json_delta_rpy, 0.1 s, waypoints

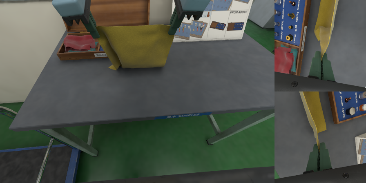R 580 -134 190, 31 6 -95, 95 0 31, 2. L 578 94 188, 30 -11 -95, -95 1 -30, 2. Base. Head -4 53. Camera 231 -5 353, 60 -4 -80, -7 -100 0

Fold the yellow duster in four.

{"right": {"position": {"x": -8.8, "y": 0.7, "z": -8.2}, "rotation": {"roll": 0.0, "pitch": 0.1, "yaw": 0.0}, "grip": 0.00}, "left": {"position": {"x": -10.2, "y": 0.6, "z": -7.0}, "rotation": {"roll": 0.4, "pitch": -0.5, "yaw": 0.1}, "grip": 0.00}, "base": {"forward": 0.6, "left": 0.0, "turn_left": 0.0}}
